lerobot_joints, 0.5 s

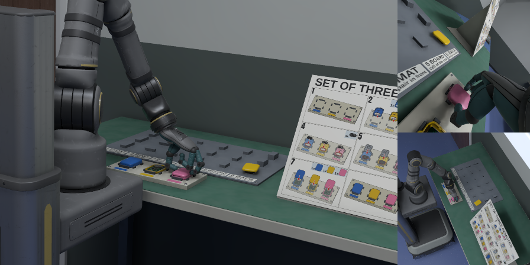R joints -30 9 -33 143 -53 41 133, 323 -115 13, 0 0 -100, 0 -100 0, 21, tips 14 16 91, 14 61 92, 5 38 53. Torso joints 485. Base. Camera -993 -824 503, 86 44 -25, 47 -88 6
{"j1.pos": -30.3, "j2.pos": 9.1, "j3.pos": -33.1, "j4.pos": 143.0, "j5.pos": -53.3, "j6.pos": 41.0, "j7.pos": 132.5, "grip.pos": 26, "thumb_x.pos": 13.6, "thumb_y.pos": 15.8, "thumb_z.pos": 91.0, "index_x.pos": 14.0, "index_y.pos": 61.1, "index_z.pos": 92.1, "middle_x.pos": 5.3, "middle_y.pos": 37.8, "middle_z.pos": 53.0, "t1.pos": 485.2, "forward.pos": 0.0, "left.pos": 0.0, "turn_left.pos": 0.0}

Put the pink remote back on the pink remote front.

{"j1.pos": -30.3, "j2.pos": 9.2, "j3.pos": -33.1, "j4.pos": 143.0, "j5.pos": -53.3, "j6.pos": 41.0, "j7.pos": 132.6, "grip.pos": 28, "thumb_x.pos": 13.6, "thumb_y.pos": 14.3, "thumb_z.pos": 91.0, "index_x.pos": 13.9, "index_y.pos": 62.7, "index_z.pos": 92.1, "middle_x.pos": 5.3, "middle_y.pos": 37.8, "middle_z.pos": 52.9, "t1.pos": 485.2, "forward.pos": 0.0, "left.pos": 0.0, "turn_left.pos": 0.0}
